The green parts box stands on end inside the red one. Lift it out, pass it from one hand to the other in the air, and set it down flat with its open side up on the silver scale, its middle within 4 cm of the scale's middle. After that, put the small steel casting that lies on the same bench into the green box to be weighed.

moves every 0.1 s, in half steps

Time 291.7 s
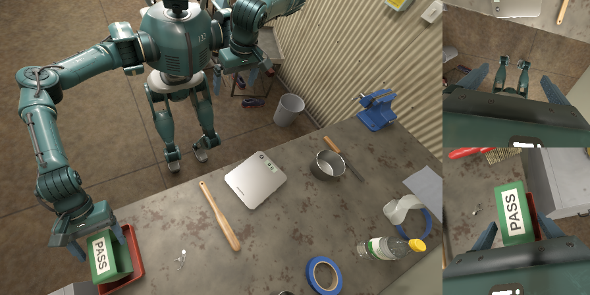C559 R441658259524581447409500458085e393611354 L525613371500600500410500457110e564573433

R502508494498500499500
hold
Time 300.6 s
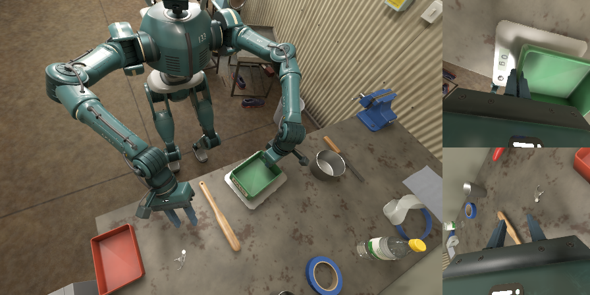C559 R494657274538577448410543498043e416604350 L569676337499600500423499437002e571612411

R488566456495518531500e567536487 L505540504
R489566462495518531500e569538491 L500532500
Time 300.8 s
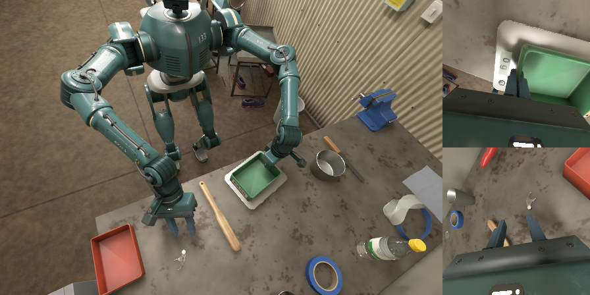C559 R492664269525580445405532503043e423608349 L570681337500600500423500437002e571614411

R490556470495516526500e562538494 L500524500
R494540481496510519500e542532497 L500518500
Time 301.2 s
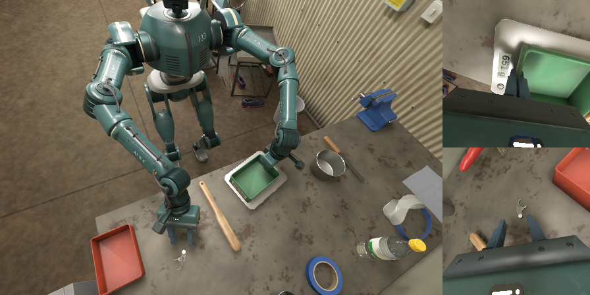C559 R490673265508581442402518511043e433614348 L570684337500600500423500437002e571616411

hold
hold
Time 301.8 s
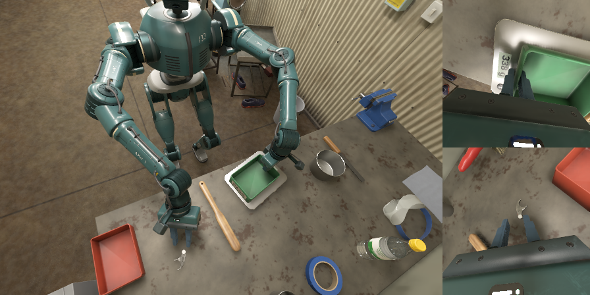C559 R491674264508581441402517511030e433614348 L570684337500600500423500437015e571616411

hold
hold
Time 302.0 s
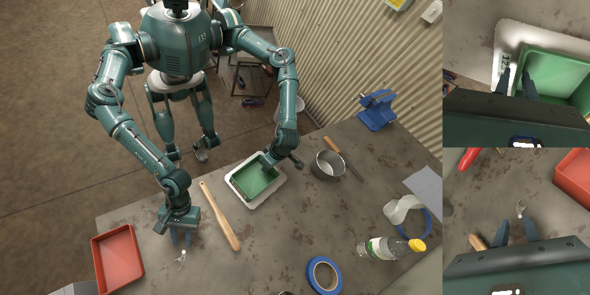C559 R491674264508581441402517511030e433614348 L570684337500600500423500437025e571615411

hold
R500502500 L500496500
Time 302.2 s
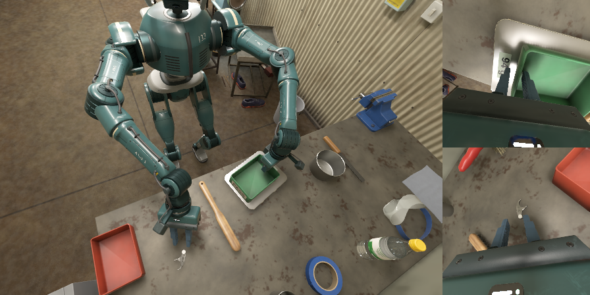C559 R491674264508581441402517511030e433614348 L570684337500600500423500437025e571615411

R501508496 L500486500
R500518490 L500470500
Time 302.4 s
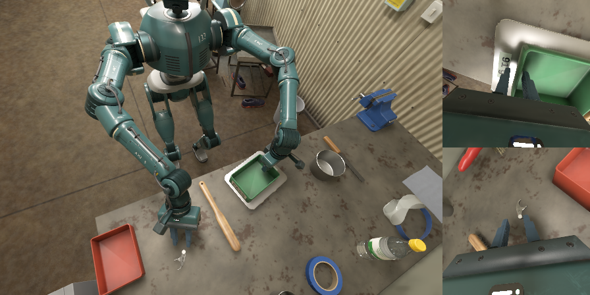C559 R491674264508581441402517511030e434615348 L570684337500600500423500437025e571615411

R501530486 L502446501
R500538483 L505428504
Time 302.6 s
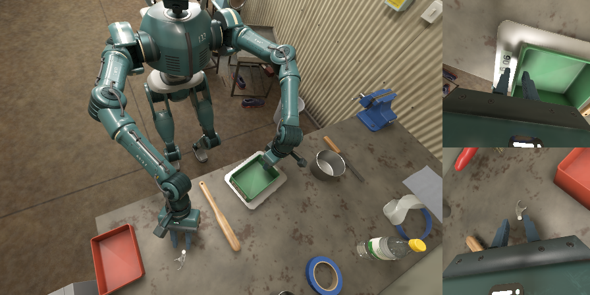C559 R490677262508581441402517511030e435617348 L570678337500600500423500437025e571612411

R502542484 L513422510500496500500
R501542486 L524426518500494500500
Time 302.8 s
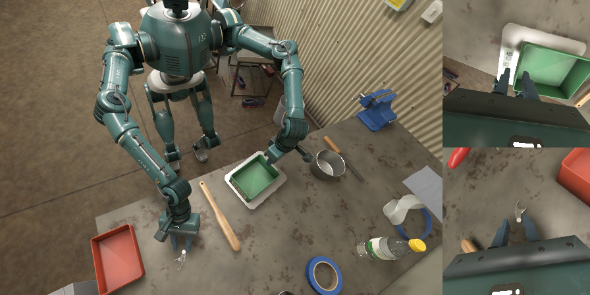C559 R490682261508581442402517511030e437621347 L571669338500600500423500436025e572609413

R502540491 L536438529500490500500e519462529
R501536496 L546448539500488500500e526462539
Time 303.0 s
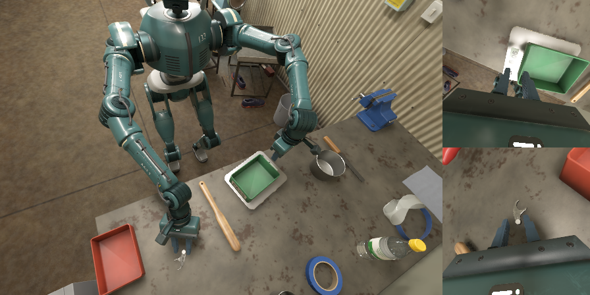C559 R491685260508581442402517511030e439625348 L574664340500600499425500434025e574604416

R500526497 L554460545502486501500
R501518498 L559468548502484501500
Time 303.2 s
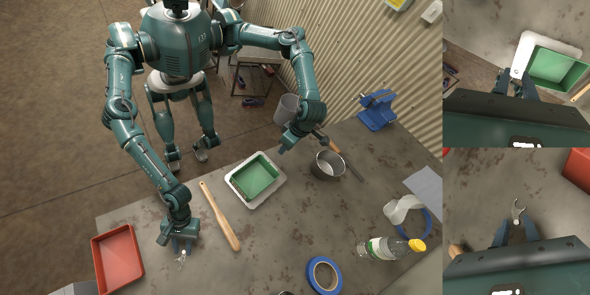C559 R491689259508581442402517511030e440627348 L580658346500600500429500430025e577601421

L562474551501482498500
L561478552501484498500
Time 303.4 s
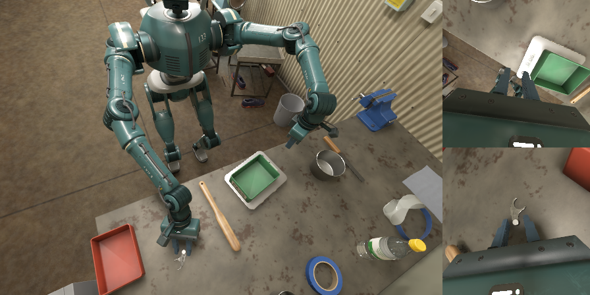C559 R491691259508581442402517511030e440628348 L587655351500600500434500425025e581600426

L557482550500484500500
L555486546500486500500
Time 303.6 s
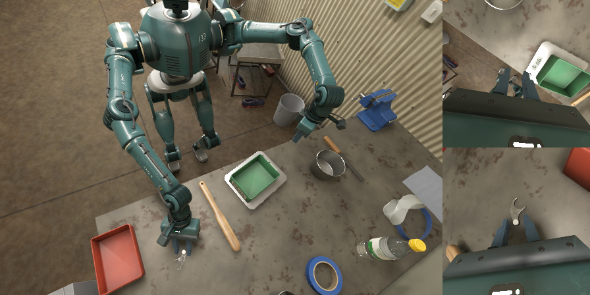C559 R491690259508581441402517511030e440628348 L593653357500600500438500421025e585599431

L544492535500490500500
L528494523500492500500
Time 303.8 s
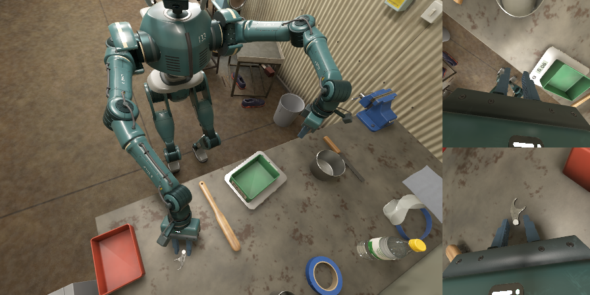C559 R491690259508581441402517511030e440628348 L598652361500600499442500419025e587598435

L512498511
hold
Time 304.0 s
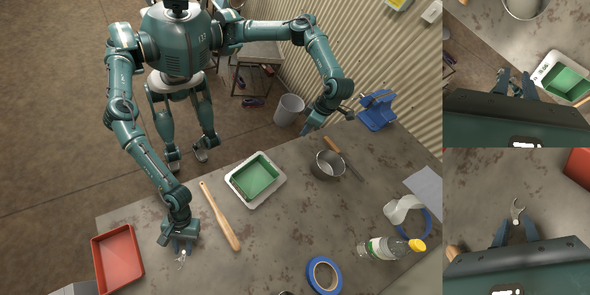C559 R491690259508581441402517511030e440628348 L600651362500600499443500418025e588598436

hold
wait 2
R500502500500500500470
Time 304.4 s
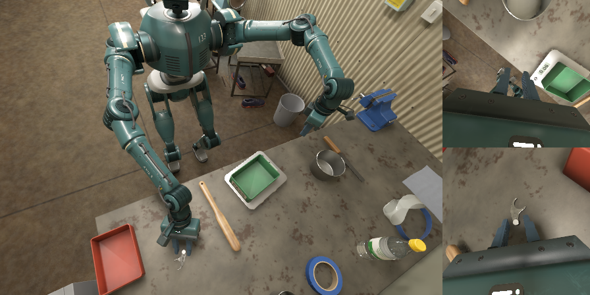C559 R491690259508581441402517511030e440628348 L600651362500600500443500418025e588598436

hold
R500500500
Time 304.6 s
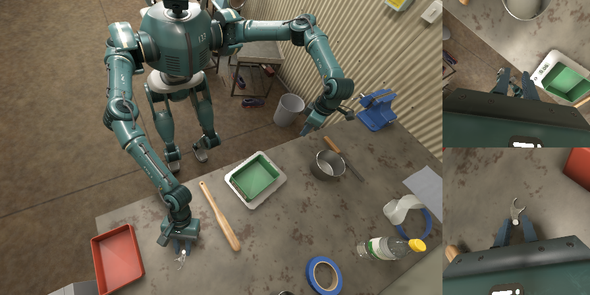C559 R491691259508581441402517511021e440628348 L600651362500600500443500418025e588598436

hold
hold
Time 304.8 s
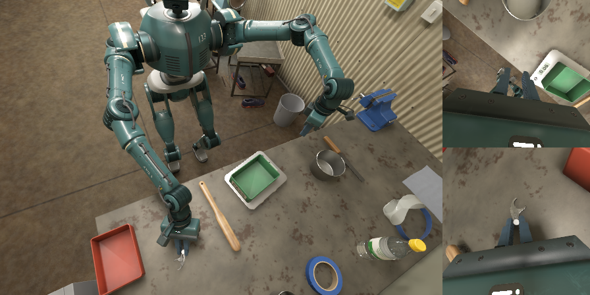C559 R491690259508581441402517511013e440628348 L600651362500600500443500418025e588598436

hold
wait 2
R500486500
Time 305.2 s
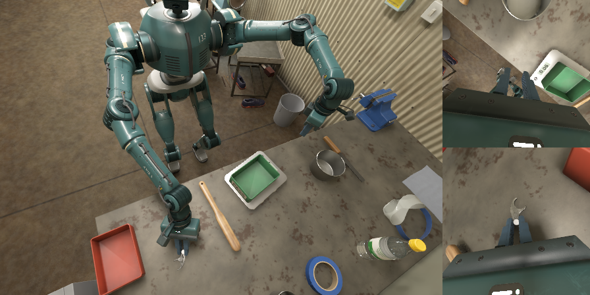C559 R491690259508581442402517511012e440628348 L600652362500600500443500418025e588598436

R500468503
R504442505
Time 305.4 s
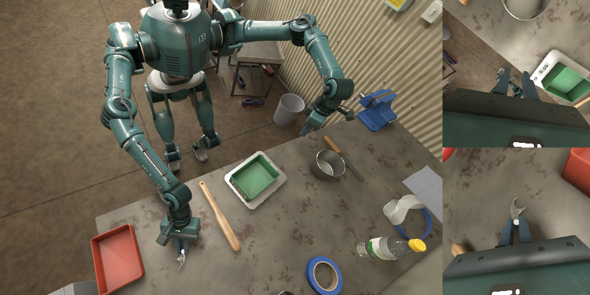C559 R491686260508581442402517511012e439626348 L600652362500600500443500418025e588598436

R510426513e493450502
R522420524500498500500
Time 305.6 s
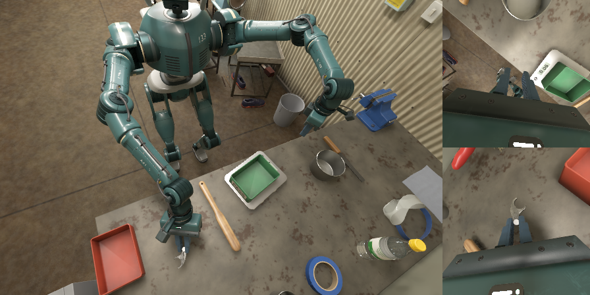C559 R492677261508581441402518511012e438621348 L600652362500600500443500418025e588598436

R537426537
R549438549500496500500
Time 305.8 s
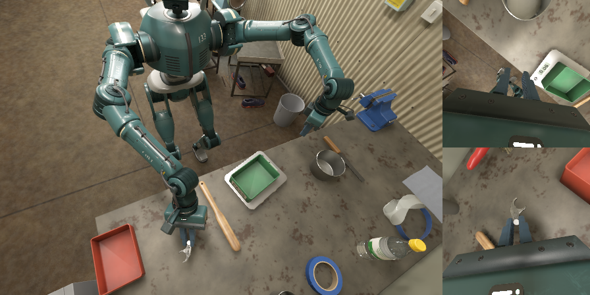C559 R496671264508581441402518510012e438615349 L600652362500600500443500418025e588599436

R557450557500494500500
R561462562500494500500
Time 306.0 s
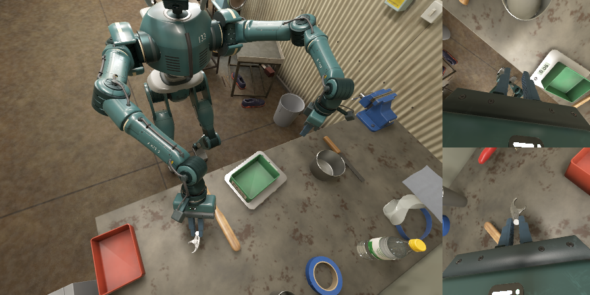C559 R503665272510580442402518507012e439611350 L600651362500600500443500418025e588599436

R566470566502494501500e526468515
R567476567502494501500e532470517
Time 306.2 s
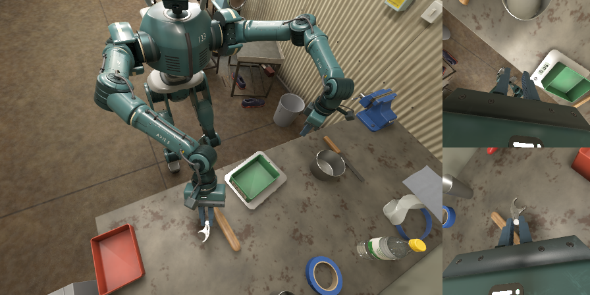C559 R509663277511581442402518506012e441608351 L599651362500600500443500418025e588598436

R567480567500496500500e532476517
R567486567500494500500e534482518
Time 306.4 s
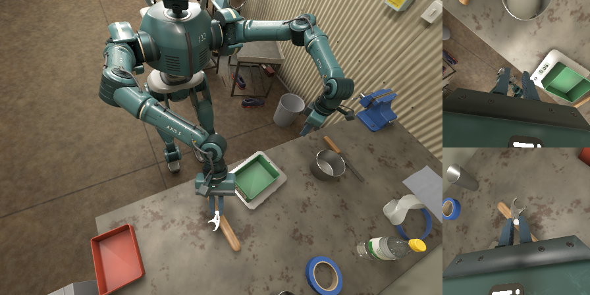C559 R516660284512581442402517504012e445605353 L600651362500600500443500418025e588598436

R569490568500494500500
R569494571500494500500
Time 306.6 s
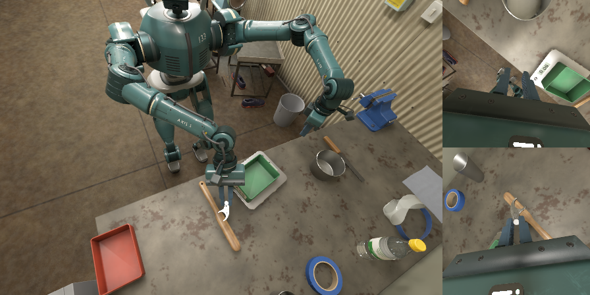C559 R525659294514581443402518501012e449603355 L600652362500600500443500418025e588599436

R569498571500494500500
R569502568500494500500e548496523
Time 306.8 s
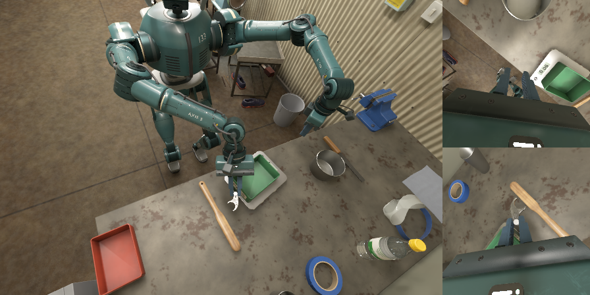C559 R533659301515581443402517499012e453603357 L600651362500600500443500418025e588598436

R569506568500494500500e553498527
R567512567500494500500e551504528
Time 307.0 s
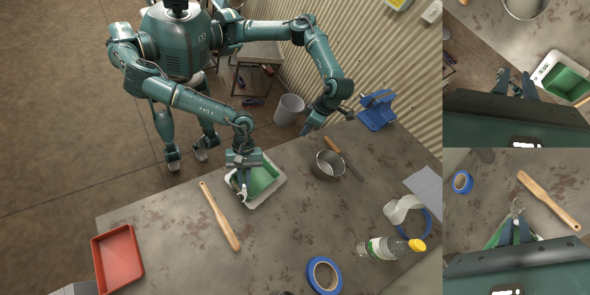C559 R540660308516581443402517497012e459603360 L600652362500600500443500418025e588598436

R567520567500494500500e551512528
R562532561e551520528
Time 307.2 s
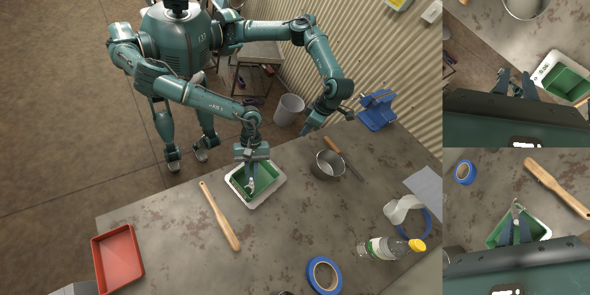C559 R547662315517581444402517495012e464604363 L600651362500600500443500418025e588598436

R554542555498496499500e547524525
R539558539e537532517
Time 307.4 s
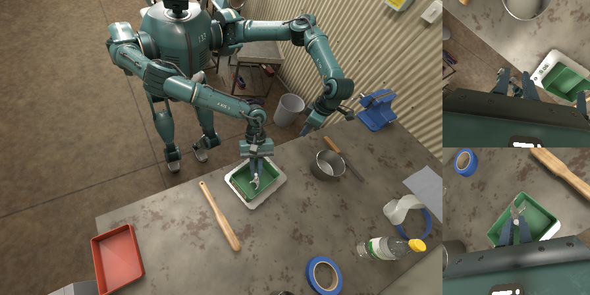C559 R553667321518580443402517494012e470607366 L600652362500600500443500418025e588598436

R525568523
R512568511e514546498
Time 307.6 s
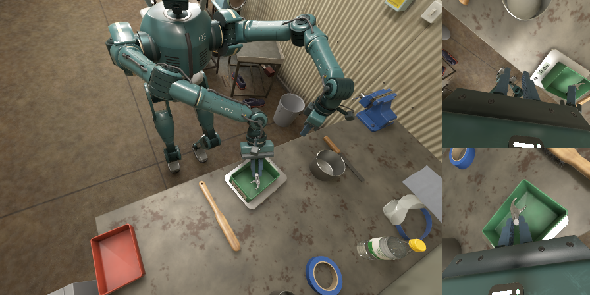C559 R555675323518580443402517494012e473611367 L600652362500600500443500418025e588599436

R503560502e506544492
R500546500
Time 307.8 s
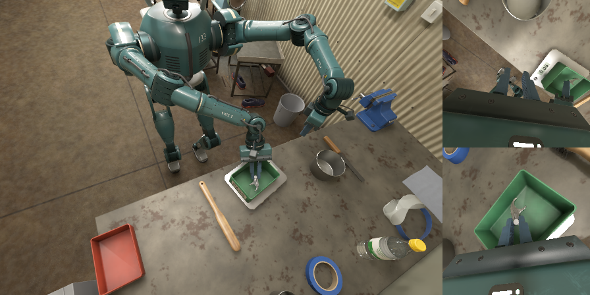C559 R555681323518580443402517494012e473615366 L600651362500600500443500418025e588598436

R500536500
R499522502
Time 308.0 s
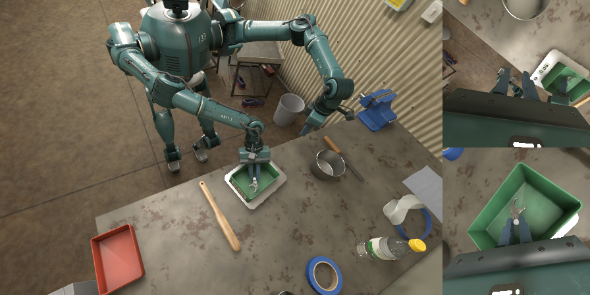C559 R555684323518580443402517494012e474618366 L600651362500600500443500418025e588598436

R500514500
R500506500
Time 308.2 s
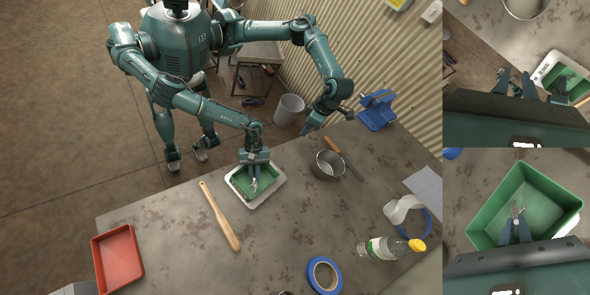C559 R555685323518580443402518494012e474619366 L599651362500600500443500418025e588598436

hold
hold
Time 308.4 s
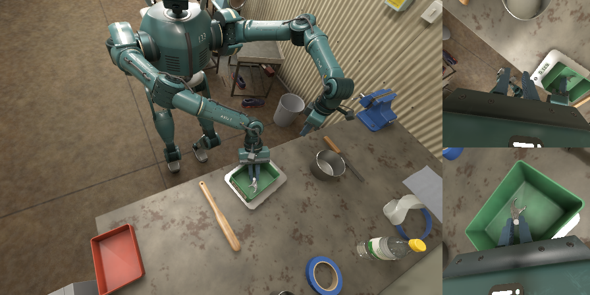C559 R555685323518580443402518494012e474619366 L599651362500600500443500418025e588598436

R500504500
R500502500502500501516
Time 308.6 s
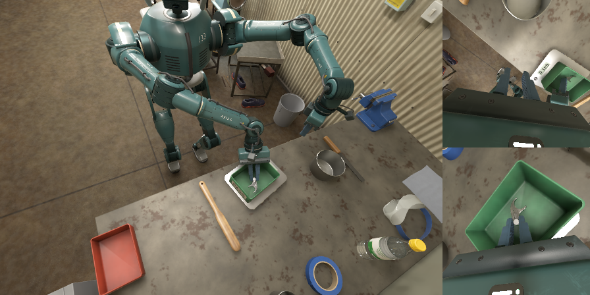C559 R555685323518580443402518494012e474619366 L599651362500600500443500418025e588598436

hold
hold
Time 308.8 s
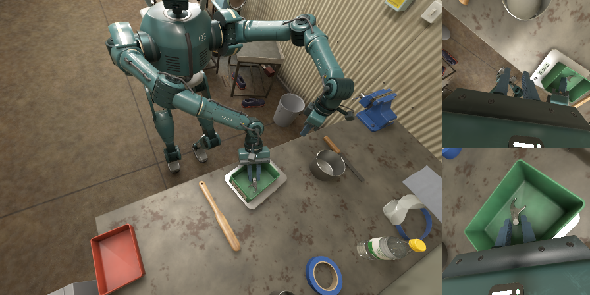C559 R555685323518580443402517494025e474619366 L600652362500600500443500418025e588599436

hold
R500496500
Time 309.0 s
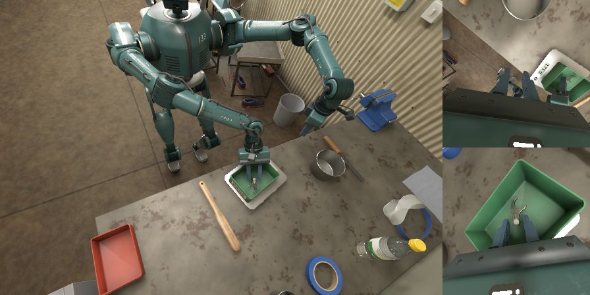C559 R555685323518580443402517494028e474619366 L600652362500600500443500418025e588599436

R500486500
R500470500500500500540
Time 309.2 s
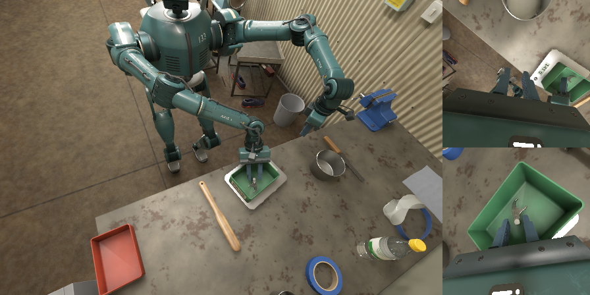C559 R555683323518581443402517494033e474618366 L600652362500600500443500418025e588598436

R500446500500500500540
R499426502500500500533
